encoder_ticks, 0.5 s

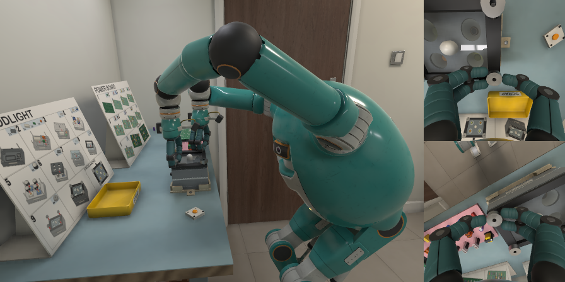R joints 119 53 -60 116 -78 102 -154, 422 -60 88, 0 0 -100, 42 91 0, 21, tips 0 -21 129, 12 18 130, -12 18 130. L joints 152 53 -110 98 -58 73 150, 511 72 88, 0 0 -100, 6 100 0, 20, tips 0 20 129, 12 -18 130, -12 -17 130. Torso joints 317. Base. Camera 437 776 365, -6 -96 -28, -100 7 -3
3399,2648,1370,3365,1157,3210,299,21,0,-21,129,12,18,130,-12,18,130,3782,2655,791,3158,1385,2880,3760,20,0,20,129,12,-18,130,-12,-17,130,317,0,0,2048

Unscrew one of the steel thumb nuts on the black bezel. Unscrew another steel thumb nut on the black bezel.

3435,2664,1322,3366,1174,3174,1031,25,0,-22,129,12,20,130,-12,19,130,3702,2673,907,3159,1319,2946,3072,24,0,22,129,12,-20,130,-12,-20,130,318,0,0,2048
